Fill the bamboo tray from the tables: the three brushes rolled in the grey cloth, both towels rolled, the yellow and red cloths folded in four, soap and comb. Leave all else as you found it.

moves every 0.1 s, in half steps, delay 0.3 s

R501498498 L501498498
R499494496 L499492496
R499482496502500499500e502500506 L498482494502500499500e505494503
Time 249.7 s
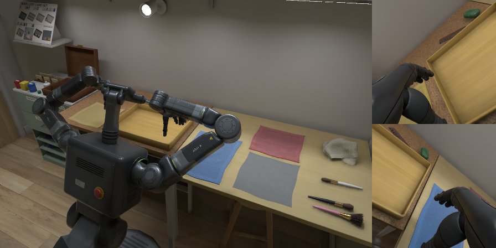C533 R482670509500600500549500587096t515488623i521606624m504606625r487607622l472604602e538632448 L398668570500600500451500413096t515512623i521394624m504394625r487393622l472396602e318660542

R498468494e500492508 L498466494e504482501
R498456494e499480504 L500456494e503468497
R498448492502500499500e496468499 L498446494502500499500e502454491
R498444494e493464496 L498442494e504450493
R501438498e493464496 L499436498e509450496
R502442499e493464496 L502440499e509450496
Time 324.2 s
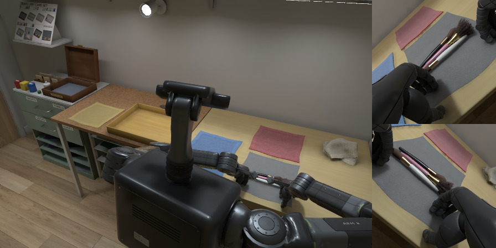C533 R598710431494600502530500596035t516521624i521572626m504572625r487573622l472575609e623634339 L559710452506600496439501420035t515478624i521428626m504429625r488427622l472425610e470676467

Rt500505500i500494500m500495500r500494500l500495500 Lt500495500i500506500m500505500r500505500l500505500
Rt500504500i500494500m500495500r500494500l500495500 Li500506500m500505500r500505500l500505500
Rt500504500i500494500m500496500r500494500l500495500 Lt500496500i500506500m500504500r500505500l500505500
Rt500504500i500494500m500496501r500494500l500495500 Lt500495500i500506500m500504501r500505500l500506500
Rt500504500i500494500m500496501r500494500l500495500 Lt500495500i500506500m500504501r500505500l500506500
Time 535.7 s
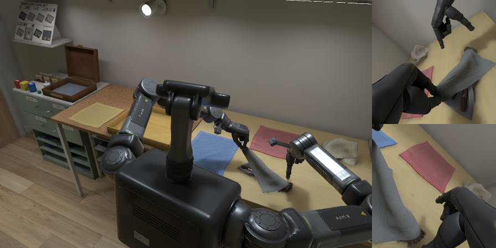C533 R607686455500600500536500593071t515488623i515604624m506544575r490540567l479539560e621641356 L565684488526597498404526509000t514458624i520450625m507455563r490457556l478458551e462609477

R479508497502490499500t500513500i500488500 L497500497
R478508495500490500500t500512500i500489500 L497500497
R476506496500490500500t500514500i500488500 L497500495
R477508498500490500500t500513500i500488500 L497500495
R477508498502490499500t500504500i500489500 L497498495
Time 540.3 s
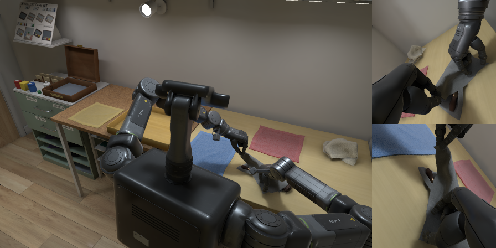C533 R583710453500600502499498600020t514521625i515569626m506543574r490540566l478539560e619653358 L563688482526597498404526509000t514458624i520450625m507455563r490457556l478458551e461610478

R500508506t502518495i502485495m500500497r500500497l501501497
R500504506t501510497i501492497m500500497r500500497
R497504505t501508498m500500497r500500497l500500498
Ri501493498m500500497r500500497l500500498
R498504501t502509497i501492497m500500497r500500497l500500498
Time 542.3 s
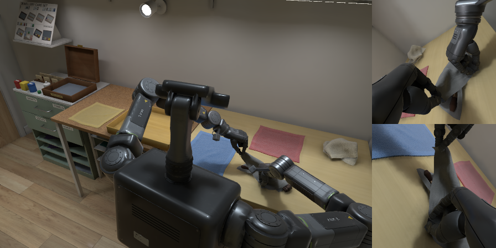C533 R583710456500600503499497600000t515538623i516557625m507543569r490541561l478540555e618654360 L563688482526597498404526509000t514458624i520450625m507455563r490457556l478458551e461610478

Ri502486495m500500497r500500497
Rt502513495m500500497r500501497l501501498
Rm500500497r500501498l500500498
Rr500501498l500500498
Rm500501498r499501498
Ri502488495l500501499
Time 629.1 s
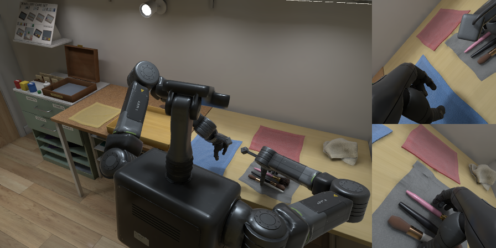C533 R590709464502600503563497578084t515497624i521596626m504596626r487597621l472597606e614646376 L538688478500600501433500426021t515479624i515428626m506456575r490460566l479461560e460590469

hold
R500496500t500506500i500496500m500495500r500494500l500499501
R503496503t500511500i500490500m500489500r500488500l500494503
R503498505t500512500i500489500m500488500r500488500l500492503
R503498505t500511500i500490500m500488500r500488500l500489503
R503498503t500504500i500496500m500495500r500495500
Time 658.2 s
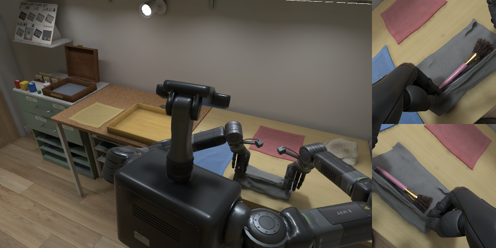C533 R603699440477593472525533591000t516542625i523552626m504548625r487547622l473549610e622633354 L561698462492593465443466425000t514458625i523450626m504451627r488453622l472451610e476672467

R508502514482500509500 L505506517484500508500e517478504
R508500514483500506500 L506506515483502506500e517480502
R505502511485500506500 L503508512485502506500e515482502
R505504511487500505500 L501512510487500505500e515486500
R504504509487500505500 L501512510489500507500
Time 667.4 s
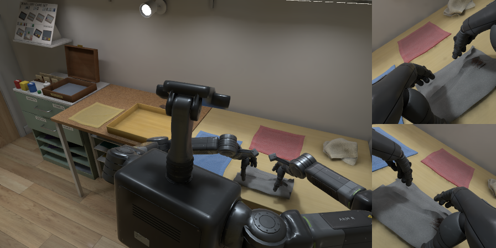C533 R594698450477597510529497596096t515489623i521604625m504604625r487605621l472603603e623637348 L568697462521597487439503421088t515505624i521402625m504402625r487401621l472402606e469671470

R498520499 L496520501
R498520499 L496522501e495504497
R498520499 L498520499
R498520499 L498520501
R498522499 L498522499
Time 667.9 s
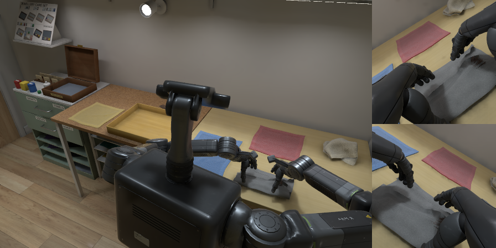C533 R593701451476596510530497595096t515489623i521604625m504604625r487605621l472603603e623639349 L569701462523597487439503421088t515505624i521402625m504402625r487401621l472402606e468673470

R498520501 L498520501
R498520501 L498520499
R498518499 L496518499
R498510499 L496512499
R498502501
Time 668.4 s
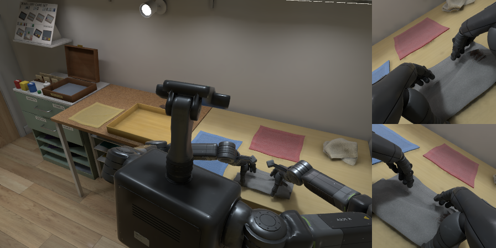C533 R593706451476597510530497595096t515489623i521604625m504604625r487605621l472603603e622641349 L569706462523597487439503421088t515505624i521402625m504402625r487401621l472402606e466675469

hold
hold
hold
R497498497502500499500t500509501i500495501m500494500r500494500l500498501 L498498499t500493500i500506500m500506500r500506500l500505502
R497498495t500515501i500489501m500489500r500488500l500493503 L497498495t500487500i500512500m500512500r500512500l500510504
R496498493t500514500i500487500m500488500r500487500l500493504 L494498493t500487500i500512500m500512500r500513500l500512503
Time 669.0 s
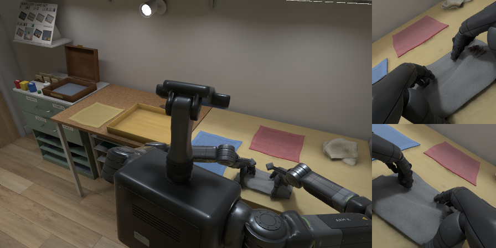C533 R593709451476597510530497595096t515489623i521604625m504604625r487605621l472603603e622643350 L568709461523597487439503421088t515505624i521402625m504402625r487401621l472402606e466676468

R496496493t500511500i500490500m500488500r500487500 L494496493502500499500t500488500i500512500m500512500r500513500l500512501
R496496493502500499500t500511500i500490500m500488500r500487500l500495503 L493496496t500488500i500512500m500512500r500512500l500510500
R496498493t500514500i500488500m500488500r500488500l500493503 L494498493t500488500i500512500m500512500r500512500l500509499
R496498493m500488500r500489500l500490502 L492498494t500499500i500501500m501500500r500505500l500502500
R496498493501500498500t500499500i500491500m500495500r501500500l500488501 L494498493502500499500t500495500i500502500m500501500r500504500l500503500
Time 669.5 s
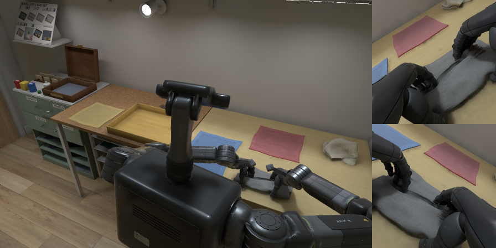C533 R593709449476596511530496595069t515506624i521590626m504590625r487589621l472596607e622643349 L568709461523597488439504421058t515490624i521417625m504416625r487417621l473418610e465676468

R498496492i500495500m500495500l500489500 L493498496t501491499i500505500m500502500r500504500l500503500
R496498493t500501500i500498500m499500500r500499500l500490500 L494498493501500498500t501488498i500508499
R496496493t500509499i500498499m500499499r500499500l500494500 L494498493t501490498i500507499m500505499r500504500l500504500
R496498493502500499500t500515498i500496499m500498499 L494498493t500492499i500506499m500505499r500504500l500504500
R496498493t500513498i500495499m500497499r500499500l500498500 L493498496502500499500t500497500i500503500r500504500l500504500
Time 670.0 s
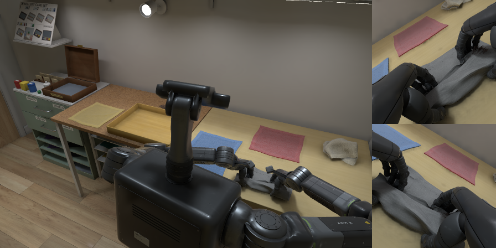C533 R593709448477597513530495595049t515512625i521576626m504577625r488582621l473578609e622644346 L566709459523597489439505421035t516476624i521428625m504425625r487428621l473426609e465677468

R496498493i500495500m500496500l500497500 L492498494t499500500m500502500l500503500
R496498493l500496500 L494498493t499500500i500503500m500502500r500503500l500503500
R498498492501500498500t500501501i500496500 L494498493t499501501l500503500
R498498492t500500501l500497500 L495498495502500499500t499501501i500502500m500501501r500502500
Rt500500501i500497500m500498501 L493500496t499501501r500502500
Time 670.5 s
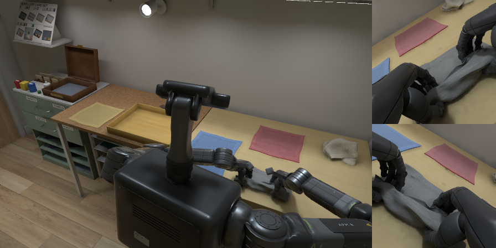C533 R592709446477596514530494595034t516525623i521574625m504574624r488579622l473573609e622644345 L566709458524596489439507421027t516472623i521431625m504429624r487433621l473431609e464678468

R497496497t499500500l500498500 Lm500501500r500502500l500502500
Rl500498500 L496498499r500502500
Rm500498500l500498500 L498498499i500502500r500502500l500502500
Rl500498500 Lm500501500
Rt499501500
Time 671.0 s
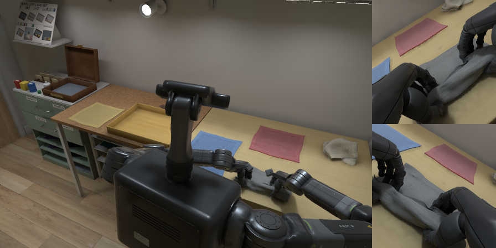C533 R592709445478597514530493595034t516523624i521573626m504572626r488579622l473570609e623644344 L565709457524597490439507421028t516474624i521432625m504430625r487435622l472434609e463678467

hold
Rt499501500 Lm500501500r500501500
hold
L498498501t500501500i499500500m500500501r500499500l500499500
L499496502503500497500t499506500i500494500m500494500r500492500l500491501
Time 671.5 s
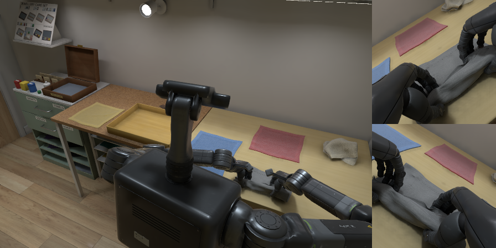C533 R592709445478597514530493595034t516522624i521572626m504571626r488579622l473568609e623644344 L565709457524597490439507421028t515475624i521432625m504431625r487436622l472435609e463678467

L500496506505500497500t499512500i500488500m500489500r500485500l499484501
L502494506505500497500t500513500i500486500m500487500r500487500l500486500
R498498499 L502494506505500497500t500509500r500488500l501488499e501492504
L502492506505500497500m500496500
L499492502511500495500i500499500
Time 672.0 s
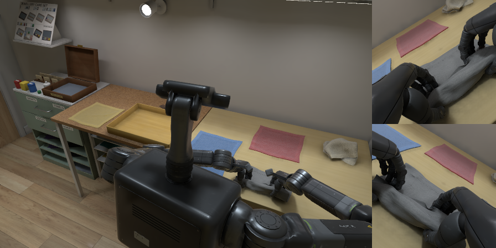C533 R592709445478597514530493595034t515522624i521572626m504571626r488579622l473568609e623644344 L565709458526596493439510421048t515484625i521422625m504422625r487424622l472422610e463678467

L497492497521500493500
L494494491530498488500
L493492489534498487500
L493492487534498487500
L495492489532498488500
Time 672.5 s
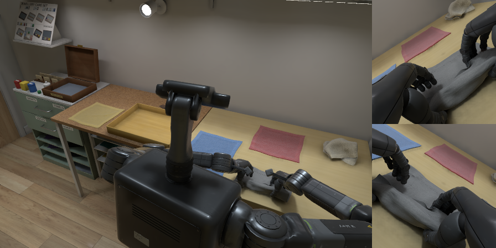C533 R592709445478597514530493595034t515522624i521572626m504570626r488579622l473568609e623644343 L566707459530595503440521423056t515489625i521418625m504418625r487418622l473415609e463678468

L495492489531500486500e500512492
L493492489532500488500e500510494
L494492491534498487500e500512492
L495494489534498487500e501514487
L496494491526498489500e501512489
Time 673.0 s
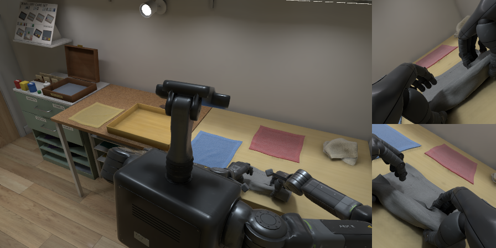C533 R592709445478597514530493595034t515522624i521572626m504570626r488579622l473568609e623644343 L565706457541587529445548432056t515489625i521418625m504418625r487418622l473415609e462682465

L497496495513500495500
hold
hold
hold
hold
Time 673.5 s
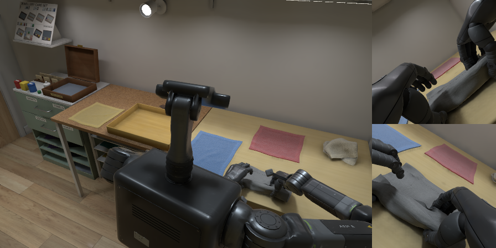C533 R592709445478597514530493595033t515522624i521572626m504570626r488579622l473568609e623644343 L564704456547575546450565443056t515489625i521418625m504418625r487418622l473415609e462685463

hold
L496500499t500494500i500506500m500506500r500506500l500505500
L495502497t500488500i500511500m500511500r500511500l500510500
L495504497t500496500i500501500m500501500r500505500l500506500
L495502497t501492499i500503500m500501500r500505500l500505500
L495502497t500498500i500504500m500504500r500503500
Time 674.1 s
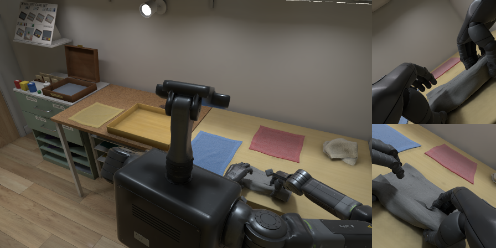C533 R592709445478597514530493595033t515522624i521572626m504570626r488579622l473568609e623644343 L564704456547576546450565443054t515488625i521419625m504419625r487418622l473416609e462685463

L495504497t500496500i500505500m500505500l500504500
L497504497i500505500m500505500
L495504497t500496499m500501499r500505500l500506500
Lt500499500m500502500r500501500l500501500
hold
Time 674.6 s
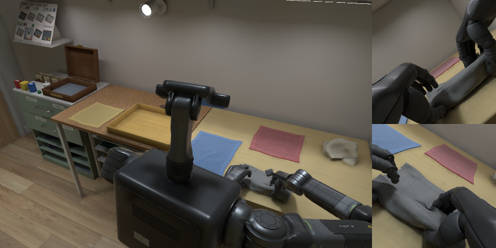C533 R592709445478597514530493595033t515522624i521572626m504570626r488579622l473568609e623644343 L564706456547576546450565443035t515478624i521428626m504428626r487428622l473426609e461685462

Ll500498500
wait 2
L498498501496500501500t500495500i500505500m500505500r500504500l500504500
L498500501492500502500t500495499i500503499m500502499
L498500499491500504500t500498500i500502500m500502500r500503500l500502500
L498500499489500505500t500498500i500501500m500501500r500504500l500504500
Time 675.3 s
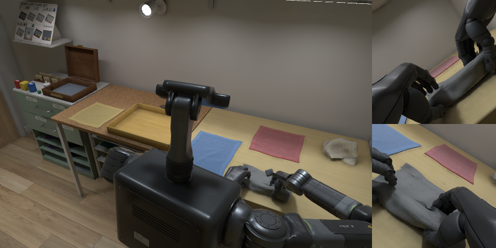C533 R592709445478597514530493595033t515522624i521572626m504570626r488579622l473568609e623644343 L563706455547576546450565443032t515477624i521430626m504430625r487430622l473428609e461686462

L498500499489500505500t500495499i500503500m500502500r500505500l500506500
L498500501489500505500t501492498i500505499m500503499
Lt501492498i500505499m500503499r500504500
Ll500502500
hold
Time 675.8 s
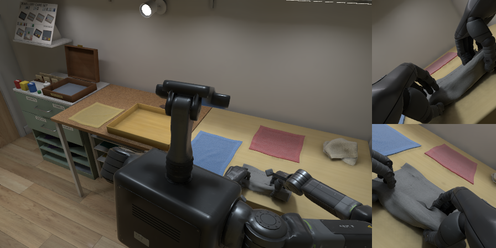C533 R592709445478597514530493595033t515522624i521572626m504570626r488579622l473568609e623644343 L563707455543581539448558437021t515470624i521434625m504434625r487437622l472435610e461685462

Lm500501500
Lt499501501r500501500l500501500
Lt499502501i500501500
Lt499503501r500501500l500501500
Lr500501500l500501500
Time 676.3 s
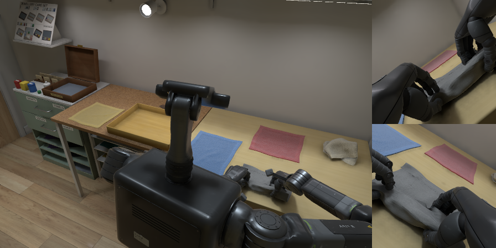C533 R592709445478597514530493595033t515522624i521572626m504570626r488579622l473568609e623644344 L563707455543582538447556436013t516465622i521437625m504436624r487440622l472438609e461685463

Lt500503501m500500501
hold
Li500500501
Lr500501500l500501500
Li500501500m500501500
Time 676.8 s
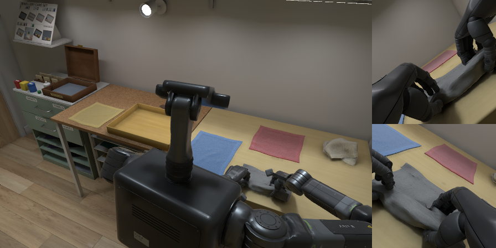C533 R592709445478597514530493595033t515522624i521572626m504570626r488579622l473568609e623644344 L563707455543582538447556436016t515468624i521437625m504436625r487441622l472439609e461685463

Lr500502500
Ll500501500
hold
hold
R498498501t500499500m500501500l500501500 L498500501t500501500i501500500m500499500r500498500l500499500
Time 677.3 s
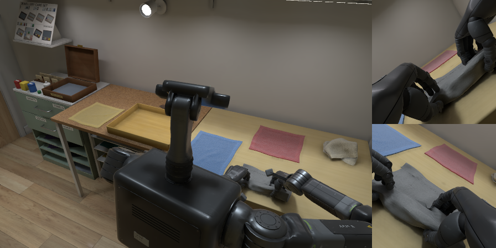C533 R592709445478597514530493595033t515522624i521572626m504570626r488579622l473568609e623644344 L563707455543582538447556436017t515469624i521437625m504437625r487442622l472440609e461685463

R499498502t500495500i500504500m500505500r500502500l499507501 L498498501t500505500i500495500m500495500r500492500l500492500
R501496504t500491500i500509500m500510500r500503500l500512500 L498496501t500510500i500490500m500490500r500485500l500488500
Rt500490500i500510500m500511500r500504500l500515500 L501492502t500511500i500489500m500490500r500488499l499485500
R499494502 L501490502r500489500l501489500
R499496502l500506499 L500490500r500494500
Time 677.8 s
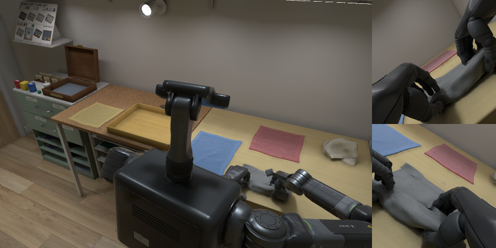C533 R592709445478597514530493595038t515520624i521573626m504573626r488580622l472571610e623644344 L563707455542582537447556436022t515471624i521435625m504434625r487439622l472437610e461685463

R499496504 L500492500
R499494504 L500490500e504492507
R501482504e501486504 L499484504
R503470503e502480501 L497474505
R503462505e502478501 L496468507
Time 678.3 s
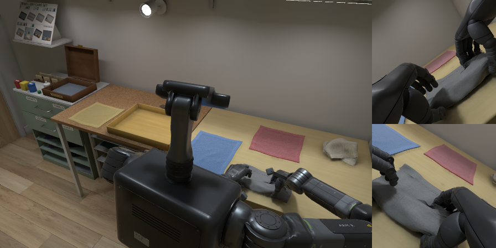C533 R592709446478597514530493595056t515511624i521582626m504583626r488583622l472585609e623644345 L564705456543582538447556436040t515481624i521426625m504426625r487425622l473424610e462684463

R503462505 L497468505
R504460507 L498466507
R506462507 L500470508498500501500
R513474511497500497500 L506478521489498507500
R521484517497498495500 L511486536479498516500
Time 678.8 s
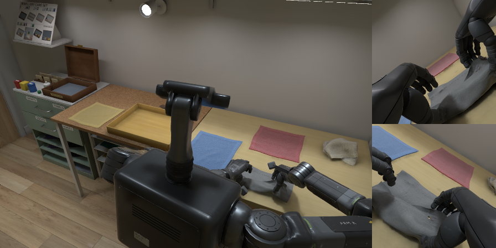C533 R594702448478597514530493595056t515511624i521582626m504583626r488583622l472585609e623640345 L564699457542582538447556436040t515481624i521426625m504426625r487425622l473424610e463682465

R526490522494498493500 L516490545472498520500e517464518
R526492522494500493500 L516492545472498520500e519462518
R526490522494500491500 L518492545472496520500
R526492520494500491500 L518492545472496520500
R528490522494500491500 L516492545472498520500
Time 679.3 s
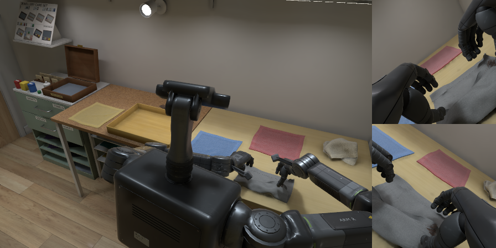C533 R599697451481598511529495596056t515511624i521582626m504583626r488583622l472585609e623637347 L566696464533591526443541429040t515481624i521426625m504426625r487425622l473424610e465677468

R526490522494500493500 L516492545472498520500
R526490522494500493500 L516494545472498520500
R523490519494498491500 L517492541474496519500
R516492512 L509494527483498513500
hold
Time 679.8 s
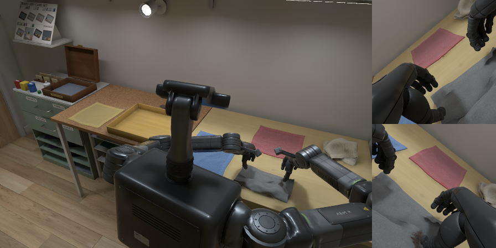C533 R607695457487599505528499596056t515511624i521582626m504583626r488583622l472585609e622634355 L571695475514599501440509421040t515481624i521426625m504426625r487425622l473424610e473667471

L496498501
hold
hold
R507510502504508499500t500506500i500495500m500495500r500494500l500493500
R514520507510514497500r500490500e500508500
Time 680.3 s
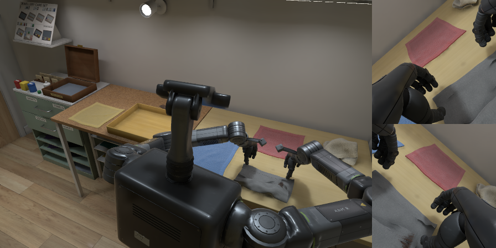C533 R609695459490599503527500596056t515511624i521582626m504583626r488583622l472585609e621634357 L572694478508599494440500420040t515481624i521426625m504426625r487425622l473424610e476665471

R518528508511518495500i500495500m500495500r500495500l500494500
R517524508513516495500t500504500i500495500m500494500r500495500l500495500
R517526508513516495500t500504500i500495500m500494500
R516524506513516495500t500504500l500498500
R509524504t500502500m500499500
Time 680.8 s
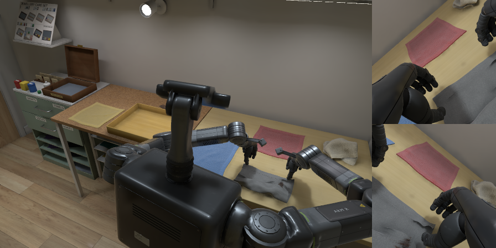C533 R613699460493599509536494593045t515517624i521577626m504577626r488576622l472578609e622635356 L572694478508599494440500420040t515481624i521426625m504426625r487425622l473424610e476665471

R502518501t500508499i500495499m500498499
R499514502t500501500i499500500m500500499
R498516501i500501500
R498516499m500501500
R499514498i500501500
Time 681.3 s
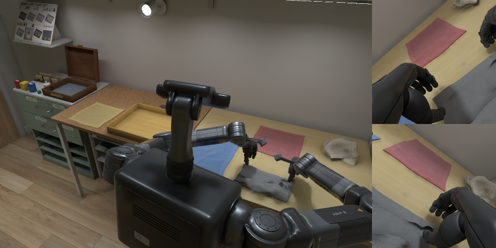C533 R616705461496599517543487589033t515523624i521570625m504572625r488573622l472575609e621640356 L572694478508599494440500420040t515481624i521426625m504426625r487425622l473424610e476665471

R498508499
hold
hold
hold
R501496504t500503500i500497500m500498500r500497500l500497500
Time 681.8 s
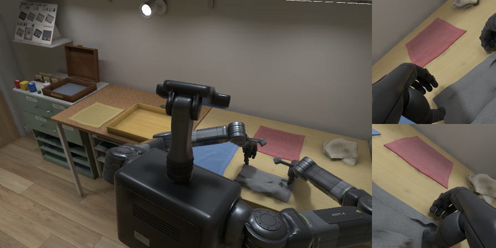C533 R616709461496599516543487589036t515522624i521572625m504572625r488573622l472575609e621643356 L572694478508599494440500420040t515481624i521426625m504426625r487425622l473424610e476665471

R504498507t500505500i500495500m500496500r500495500l500494500
R504498509t500505500r500495500
R503498510t500505500i500495500m500496500r500495500l500495500
R504498509t500504500i500495500m500496500r500495500l500496500
R505496511t500504500m500496500
R504498509t500501500i500499500m500500501r500496500l500496500
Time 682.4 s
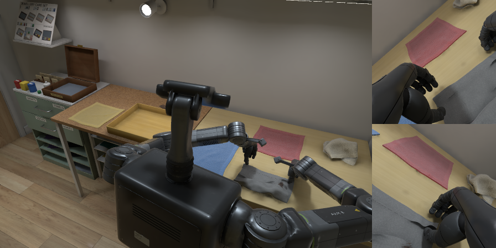C533 R617709463496599516543487589027t515526624i521568625m504569625r488568622l472570609e621643357 L572694478508599494440500420040t515481624i521426625m504426625r487425622l473424610e476665471

R504498509t500506499i500497499m500499500r500495500l500495500
R502498506t500501500i500499500m500498500r499500500l500500501
Rt500504499i500498500m500499500r500497500l500497500
Rt499498500i500501500m500498500r500503500l500502500
Ri500501500
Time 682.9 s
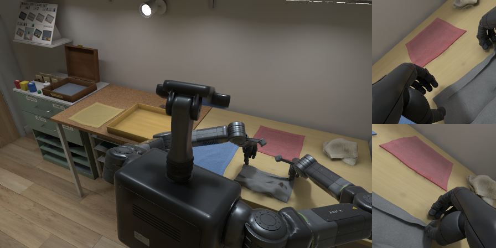C533 R618709465496599516543487589018t516532624i521563625m504566625r488561622l472563609e620643360 L572694478508599494440500420040t515481624i521426625m504426625r487425622l473424610e476665471

Rl500503500
Rr500501500
hold
R498496499t500504500i500496500m500495500r500495500l500495500
R497496497
R495494497i500496500m500495500r500495500l500495500
R495494495t500504500i500495500m500495500r500495500l500495500
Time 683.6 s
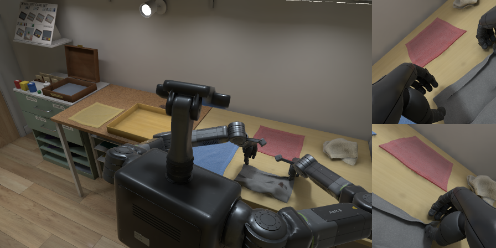C533 R618709466496599516543487589018t515530624i521563625m504563625r487564622l473566609e620643360 L572694478508599494440500420040t515481624i521426625m504426625r487425622l473424610e476665471

R495494497m500495500r500495500l500495500
Rt500503500i500495500m500495500r500495500l500495500
Rt500504500i500495500m500495500r500494500l500495500
Ri500495500m500495500r500494500l500495500
Rt500504500i500495500m500495500r500494500l500495500
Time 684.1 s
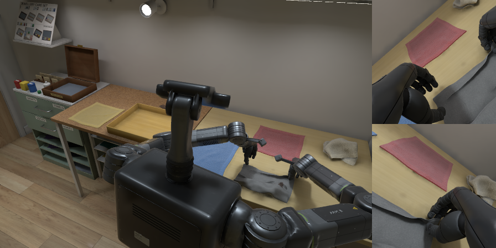C533 R618708465496599516543487589005t515536624i521557625m504556625r487556622l472558609e620643359 L572694478508599494440500420040t515481624i521426625m504426625r487425622l473424610e476665471

Rt500504500i500494499m500495500l500495500
Rt500505500r500497500
Rt500507499
Ri500495498m500497498
Rt501513495i499492497m501495497
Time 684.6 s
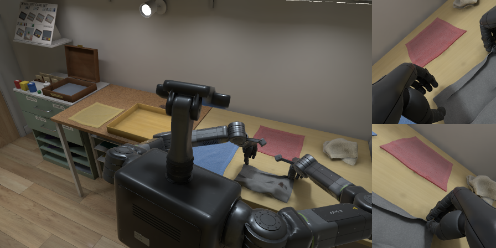C533 R618708465496599516543487589000t515538625i521552626m504549626r487548622l472551609e620643359 L572694478508599494440500420040t515481624i521426625m504426625r487425622l473424610e476665471

Rt502519492i499488495m501493496
Rt502520492
Ri498488495
hold
hold
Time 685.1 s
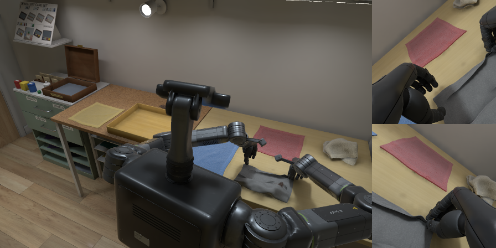C533 R618708465496599516543487589000t516540625i523550626m504548626r487547622l472549609e620643359 L572694478508599494440500420040t515481624i521426625m504426625r487425622l473424610e476665471

hold
hold
R498490501501500502500e501488502
R501484502499498502500
R501478504497496505500
R499478504495494505500
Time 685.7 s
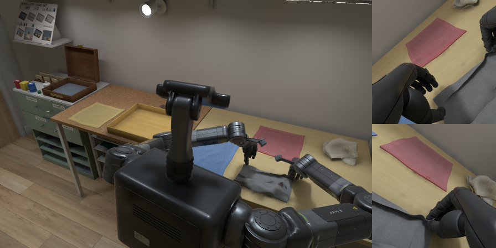C533 R618708465496599516543487589000t515541625i521551626m504547626r487547622l472549609e620642360 L572694478508599494440500420040t515481624i521426625m504426625r487425622l473424610e476665471

R499476504497494505500
R499478504497494503500
R501484502
hold
hold
